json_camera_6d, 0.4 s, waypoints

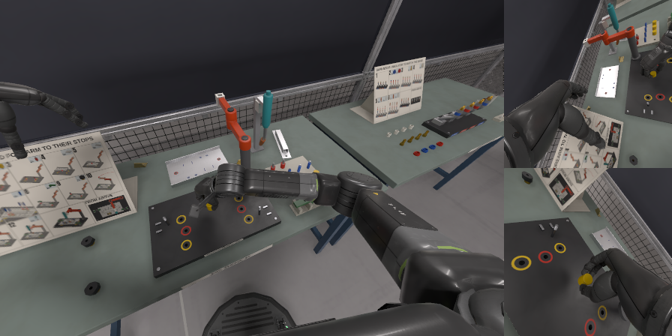R -141 124 617, 0 68 73, -78 -46 43, 16, tips 15 31 124, 24 62 125, 6 61 125, -10 42 56, -22 42 51. L -427 -68 393, 0 68 74, -44 66 -61, 96, tips 15 12 123, 21 -106 124, 4 -106 125, -13 -107 122, -28 -104 102. Base. Head -9 47. Camera 614, 0 -68 -73
{"right": {"position": [-0.141, 0.124, 0.617], "rotation": [-0.629, 0.570, -0.529, -0.777, -0.460, 0.429], "gripper": 0.016, "thumb": [0.015, 0.031, 0.124], "index": [0.024, 0.062, 0.125], "middle": [0.006, 0.061, 0.125], "ring": [-0.010, 0.042, 0.056], "little": [-0.022, 0.042, 0.051]}, "left": {"position": [-0.427, -0.068, 0.393], "rotation": [0.898, 0.325, -0.297, -0.441, 0.660, -0.609], "gripper": 0.096, "thumb": [0.015, 0.012, 0.123], "index": [0.021, -0.106, 0.124], "middle": [0.004, -0.106, 0.125], "ring": [-0.013, -0.107, 0.122], "little": [-0.028, -0.104, 0.102]}, "base": [0.000, 0.000, 0.000], "head": [-0.155, 0.819]}

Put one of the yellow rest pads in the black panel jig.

{"right": {"position": [-0.228, 0.137, 0.601], "rotation": [-0.750, 0.488, -0.447, -0.662, -0.548, 0.512], "gripper": 0.001, "thumb": [0.016, 0.050, 0.117], "index": [0.022, 0.052, 0.123], "middle": [0.006, 0.053, 0.122], "ring": [-0.011, 0.042, 0.056], "little": [-0.021, 0.041, 0.052]}, "left": {"position": [-0.427, -0.068, 0.393], "rotation": [0.901, 0.316, -0.297, -0.433, 0.665, -0.608], "gripper": 0.096, "thumb": [0.015, 0.012, 0.123], "index": [0.021, -0.106, 0.124], "middle": [0.004, -0.106, 0.125], "ring": [-0.013, -0.107, 0.122], "little": [-0.028, -0.104, 0.102]}, "base": [0.000, 0.000, 0.000], "head": [-0.155, 0.816]}
